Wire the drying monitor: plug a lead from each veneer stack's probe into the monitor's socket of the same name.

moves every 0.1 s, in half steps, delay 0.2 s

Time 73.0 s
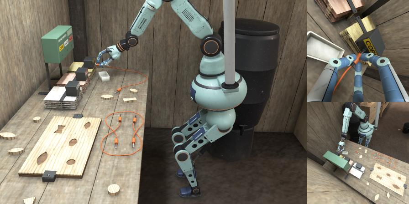C528 R420653667423564501469462587012t500488648i512507647m486510648e518543655

Rt500503499
Ri499499500m504496498
Rt500506497i497498497m507494496
hold
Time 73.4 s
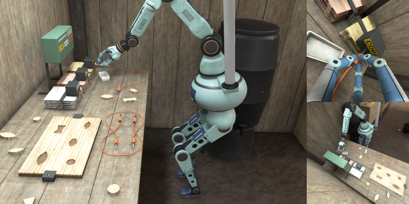C528 R420653667423564501470462587009t500488648i508505647m487510648e518543655

hold
Rt500499500i500500501m499501500
Ri500500501
Rt500499500m498500500
Rt500498500m498500500
Rm498499500
hold
Rt500498500m501500500
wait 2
Rt500498500
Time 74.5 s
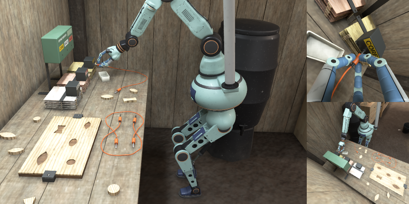C528 R419653667423564501470462587014t500483648i510505647m486511648e518543655

hold
Rt500496500
R504506500
R512506500
R516504500i498499499
R516504500
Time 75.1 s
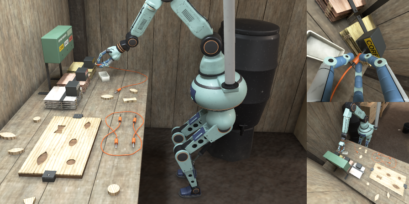C528 R420653667423564501470462587019t500480648i512507648m486511648e518543655

R512504500
Ri498499499
hold
Ri498499499
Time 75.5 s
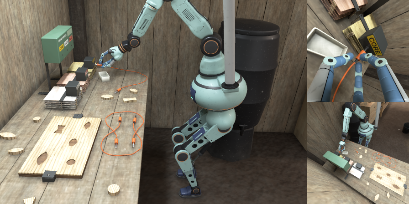C528 R423654667423564501469462587019t500479648i512507648m486511648e519542655

Rt500507499i501501499m503496499
Rt500511499i504503499m507494499
Rt500511499i506504499m507494499
Ri505504499
Rt500505499i499500499m505496498
Rt500507498i497498500m507494497
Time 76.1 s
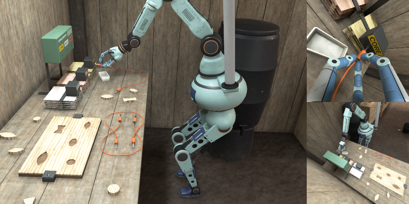C528 R423654667423564501469462587011t500489647i516509647m490506648e519542655

Rt500509497i496497500m509492496
Rt500510496m510491495
Rt500510495m511489493
Rt500511494
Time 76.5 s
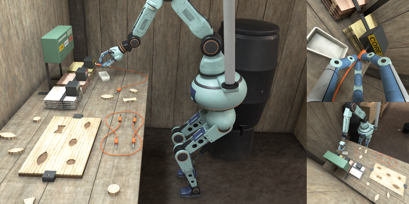C528 R423654667423564501469462587009t500491648i515509647m491506648e519542655

hold
hold
R496496500t500501499i499499500m503496497
R491492501t500501498i498498499m504494495
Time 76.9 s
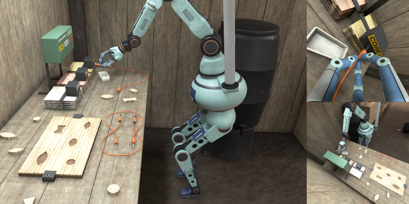C528 R423654667423564501469462587007t500492647i514508647m492507648e519542655

R486494499t500502497i497498499m504492494
R481498499t500504496i499500499m507491492
R478500499t500507496m509491492
R479502500t500510496i500502500m511491493
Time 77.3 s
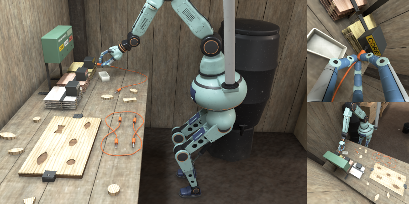C528 R422653667424564501469462587008t500489647i513507646m490504646e518542655

R479500500
R475498501t500506500i500501501m504501502
R470498501t500508500m508500501
R470502501t500510499i500499501m511499500
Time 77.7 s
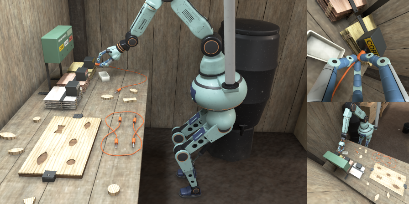C528 R420653667424565501469462587008t500489647i513508646m491504646e517543655

Rt500512497i500499500m513497498
Rt500513495m514495495
R483500503t500513492m515494491
R489500502
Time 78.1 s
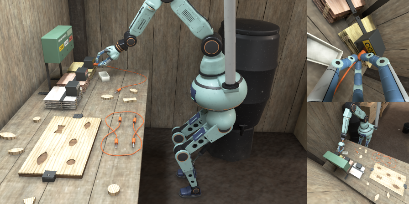C528 R418653667424565501469462587007t500491649i513508647m491506650e517544655

R494500501
R499498503
R501498502
R499498503
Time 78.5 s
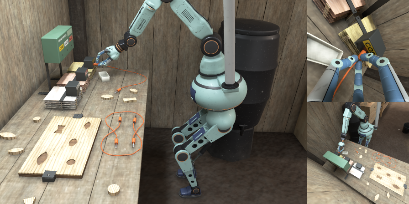C528 R418653667424565501469462587007t500492648i514508647m492507649e517543655

hold
Rt500499499m502494496
Rt500493499i498499499m496499497
Rt500481498i507504499m485505496
Rt500481498m484507497
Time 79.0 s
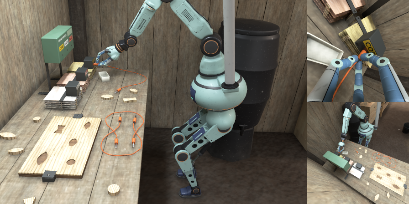C528 R418653667424564501469462587008t500490648i514508647m491507648e517543655

R502500499t500489499i507504500m489506499
Rt500499500m497503501
Rt500503501
hold
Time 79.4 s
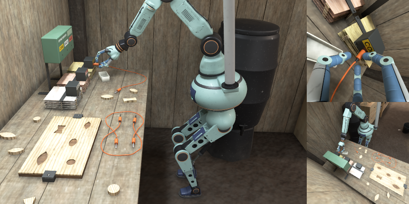C528 R418652667423564501469462587034t500472646i519511646m478512645e517543655

Rm501499501
R503498501
R507494500
R514488501
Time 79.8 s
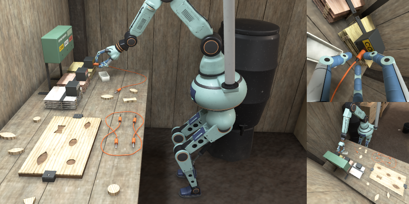C528 R418652667423564501469462587033t500475647i521512646m478512647e517543655

R525474499
R534460499
R537450499
R537448499
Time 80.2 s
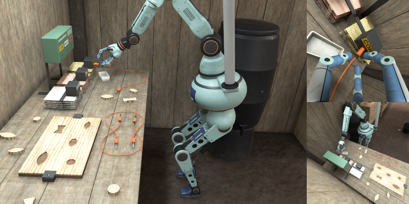C528 R423647667423564501469462587032t500475647i521512646m479512647e523538654

R531460501
R522472501
R510488501
hold
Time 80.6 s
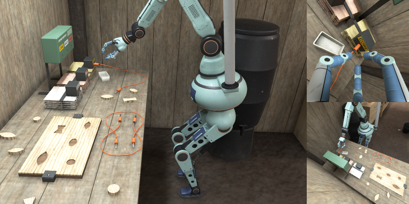C528 R430638667423564501469462587032t500475647i521512646m479512647e532531653

R500500500
hold
R501500497
R504498484500496500500
R509492467500490500500
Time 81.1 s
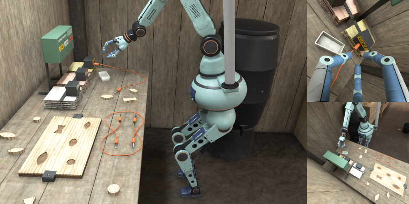C528 R431637667423564501469462587032t500475647i521512646m479512647e533531653

R520486442501484502500
R527482419501478502500
R532480405500472500500
R535482401500470500500
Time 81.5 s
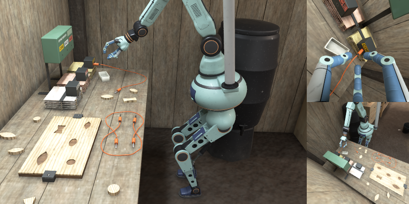C528 R434635655423564493460461583032t500475647i521512646m479512647e537528650

R535484398498470501500
R535486398498468501500
R536490395498468501500
R537492397499468498500
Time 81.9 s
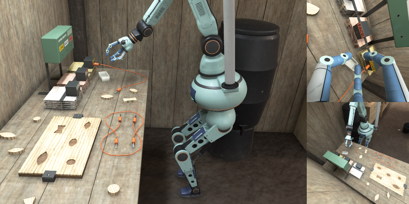C528 R442631633426563477443460572032t500475647i521512646m479512647e544525646

R534494396499468498500
R534496396497468499500
R535498398497468499500
R537500397497466499500
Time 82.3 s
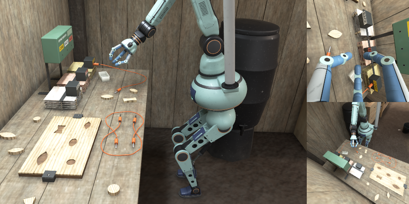C528 R449630614432563463430461560032t500475647i521512646m479512647e546524644

R535502398497466499500
R534506396499468498500
R534508396499468498500
R534510399497468499500
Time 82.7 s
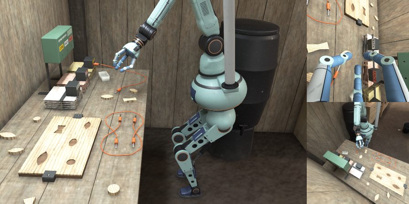C528 R458630588445563445416461539032t500475647i521512646m479512647e546524639

R534512399497468499500
R534516399499468498500
R533518397500466500500
R531522398498466501500
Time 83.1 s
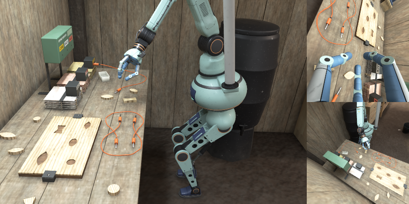C528 R466632565460563434409462519032t500475647i521512646m479512647e541527633

R532526400497468499500
R531528403497470499500
R531534403498470501500
R530538404498470501500
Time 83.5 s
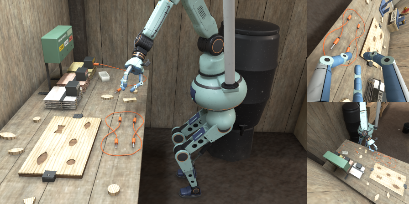C528 R473638543477563426408462497032t500475647i521512646m479512647e534533624

R528546405498468501500
R525552409498470501500
R523556417500472500500
R522554427500474500500
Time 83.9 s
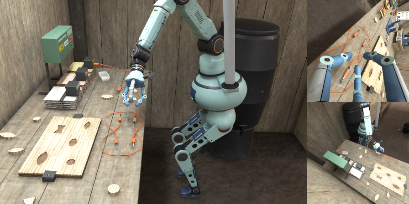C528 R480648522494562422411461476032t500475647i521512646m479512647e526544611

R517542446498482501500
R512528465498490501500
R505514485498494501500
R501504497
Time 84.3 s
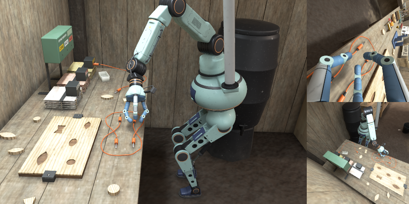C528 R484657510505563422415461463032t500475647i521512646m479512647e522554602

hold
R500500500
Rt500505500i496498500m505498500
R498502492502502499500
R497506483t500505500m505498500
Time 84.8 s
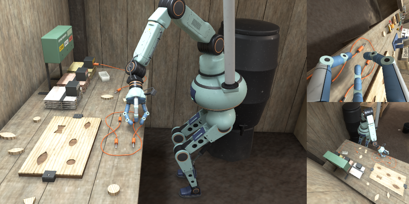C528 R485658509506562422416461463031t500476647i520512646m479512647e521555601

R497512471500504500500t500502499i497498499m504498498
R497516460500506500500t500510496i488493495m512493494
R496522454500506500500t500504499i496498499m505497498
R496522454500506500500t500510496i489493494m512493494
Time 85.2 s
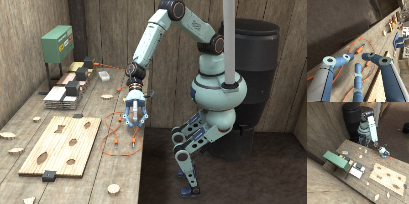C528 R484660503504563422415461465017t500483645i514508645m487508645e521559597

R497524460t500495502i505503503m494503503
R498522469498504501500
R500520479
R500518488
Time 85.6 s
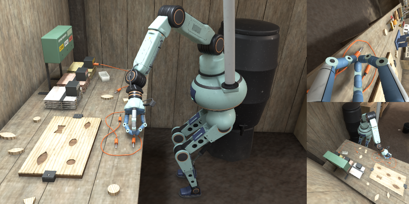C528 R483665494501562422414461468013t500484645i512507645m488507645e521565592

R499512494
hold
R500502500
Rt500500501
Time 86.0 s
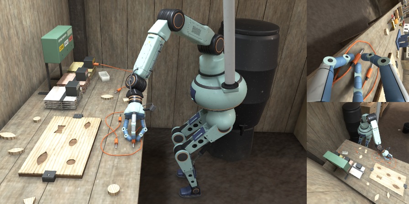C528 R483668493501562422414461468019t500482646i515509647m485509646e520568590

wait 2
Rt500498500m506496500
Rt500508501
Rm507496500
Rm507496500
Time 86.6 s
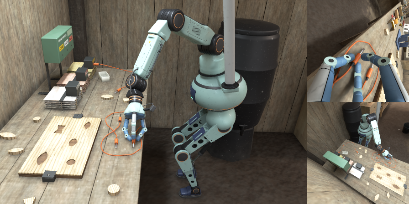C528 R483668493501562422414461468016t500483647i515509647m487507647e520568590

hold
R499502498m508491497
Rm507491496
Rm506491496
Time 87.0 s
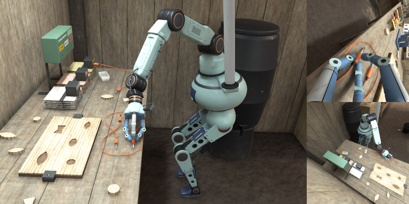C528 R483667493501562422414461468014t500487649i515509647m489509650e520568590

hold
hold
R500488500500502500500
R501470502498508501500
